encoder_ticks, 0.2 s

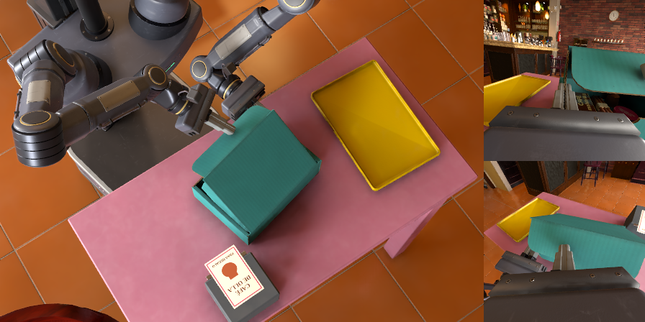R joints 14 43 55 132 48 -55 106, 455 7 166, 76 34 -56, 41 -91 1, 0. L joints 20 75 28 130 -14 -110 129, 500 109 105, 100 2 5, 2 -100 1, 2. Torso joints 582. Base. Camera 960 -420 1813, -24 22 -94, 72 69 -2
2202,2541,2678,3551,2599,1421,3255,0,2281,2905,2369,3525,1892,801,3510,2,582,0,0,2048

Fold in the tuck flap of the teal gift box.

2216,2607,2650,3576,2439,1345,3331,0,2283,2901,2374,3529,1897,808,3512,0,581,0,0,2048
